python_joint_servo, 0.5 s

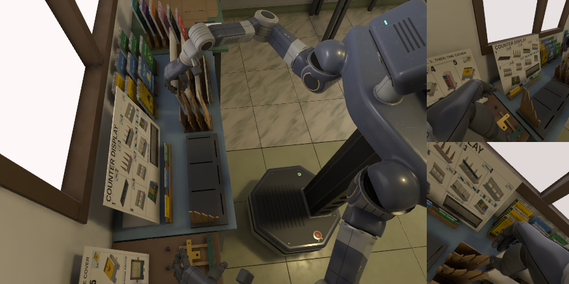R joints 58 92 -72 85 75 -78 28, 570 -310 986, -7 0 -100, 100 -1 -7, 14, tips 15 32 124, 23 62 125, 6 61 125, -10 40 66, -22 39 59. L joints 56 66 -38 73 90 -94 -3, 534 300 1004, -13 -55 -83, -93 35 -9, 96, tips 15 12 123, 21 -106 124, 4 -106 125, -13 -107 122, -28 -104 102. Torso joints 486. Base. Camera 503 367 1750, -4 -49 -87, -99 11 -1
right.servo_j([1.011, 1.600, -1.259, 1.487, 1.306, -1.365, 0.482])
right.gripper.move(0.014)
right.move_thumb(0.015, 0.032, 0.124)
right.move_index(0.023, 0.062, 0.125)
right.move_middle(0.006, 0.061, 0.125)
right.move_ring(-0.010, 0.040, 0.066)
right.move_little(-0.022, 0.039, 0.059)
left.servo_j([0.972, 1.160, -0.662, 1.280, 1.564, -1.639, -0.052])
left.gripper.move(0.096)
left.move_thumb(0.015, 0.012, 0.123)
left.move_index(0.021, -0.106, 0.124)
left.move_middle(0.004, -0.106, 0.125)
left.move_ring(-0.013, -0.107, 0.122)
left.move_little(-0.028, -0.104, 0.102)
torso.move(0.486)
base.move(0.000, 0.000, 0.000)

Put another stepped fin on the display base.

right.servo_j([1.038, 1.535, -1.298, 1.544, 1.248, -1.329, 0.505])
right.move_middle(0.006, 0.062, 0.125)
right.move_little(-0.021, 0.039, 0.059)
